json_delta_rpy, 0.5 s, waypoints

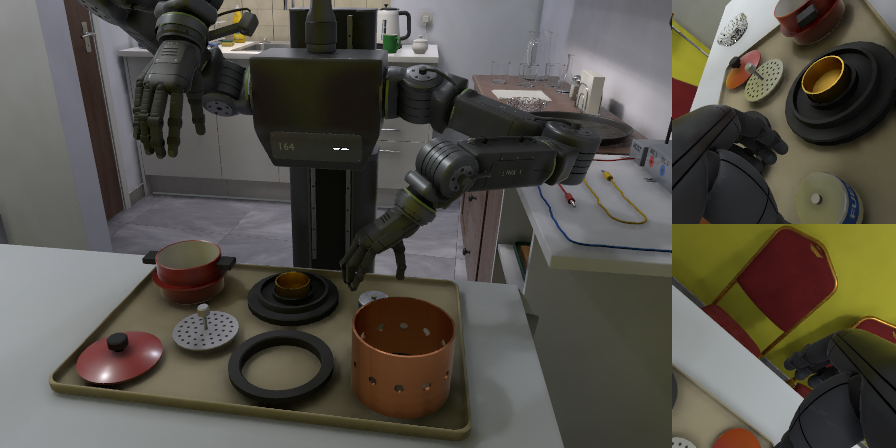R 563 -81 324, 0 0 -100, 100 0 0, 81, tips 13 -10 103, 18 89 104, 3 90 105, -11 90 102, -24 88 86. L 461 159 86, 0 0 -100, -35 94 0, 67, tips 13 1 104, 18 -79 105, 4 -79 105, -10 -79 102, -23 -80 90. Base. Camera 1182 211 503, -90 -14 -41, -16 99 0

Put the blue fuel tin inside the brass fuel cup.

{"right": {"position": {"x": 0.2, "y": -0.1, "z": -0.1}, "rotation": {"roll": 0.0, "pitch": -0.1, "yaw": 0.0}}, "left": {"position": {"x": 0.0, "y": 0.0, "z": -16.0}, "rotation": {"roll": 0.2, "pitch": 0.0, "yaw": 0.1}, "grip": 0.76, "thumb": {"thumb_x": 0.0, "thumb_y": -4.0, "thumb_z": 0.0}, "index": {"index_x": 0.0, "index_y": 2.0, "index_z": 0.0}, "middle": {"middle_x": 0.0, "middle_y": 1.0, "middle_z": 0.0}, "ring": {"ring_x": 0.0, "ring_y": 3.0, "ring_z": 0.0}, "little": {"little_x": 0.0, "little_y": 3.0, "little_z": 1.0}}, "base": {"forward": 0.1, "left": -0.5, "turn_left": 0.0}}
